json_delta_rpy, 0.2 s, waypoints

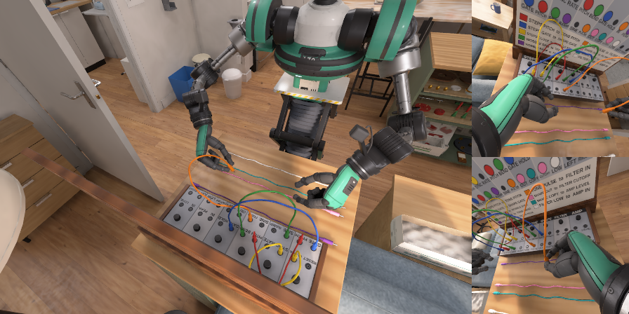R 545 -101 156, -3 82 -58, 92 -21 -34, 0, tips 13 36 124, 16 57 125, 7 45 66, -10 42 59, -21 41 54. L 550 112 161, -3 -82 -57, -92 -20 33, 7, tips 15 -31 124, 16 -63 125, 7 -43 74, -10 -40 66, -22 -39 59. Base. Camera 877 145 635, -57 -37 -73, -46 88 -8

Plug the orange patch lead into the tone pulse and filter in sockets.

{"right": {"position": {"x": 23.1, "y": -1.6, "z": 0.4}, "rotation": {"roll": -1.8, "pitch": -2.9, "yaw": 4.0}, "thumb": {"thumb_x": 0.9, "thumb_y": 5.7, "thumb_z": -1.7}, "index": {"index_x": 0.7, "index_y": -4.9, "index_z": -1.5}, "middle": {"middle_x": 0.0, "middle_y": -0.2, "middle_z": -0.4}, "ring": {"ring_x": -0.3, "ring_y": 0.1, "ring_z": -1.0}, "little": {"little_x": 0.5, "little_y": 0.0, "little_z": 0.2}}, "left": {"position": {"x": 0.1, "y": 0.1, "z": -0.1}, "thumb": {"thumb_x": -0.1, "thumb_y": 0.1, "thumb_z": 0.0}, "index": {"index_x": 0.0, "index_y": 1.0, "index_z": 0.0}, "middle": {"middle_x": -0.1, "middle_y": 0.3, "middle_z": -0.5}, "ring": {"ring_x": 0.0, "ring_y": -0.2, "ring_z": -0.7}, "little": {"little_x": 0.2, "little_y": 0.0, "little_z": -0.2}}}
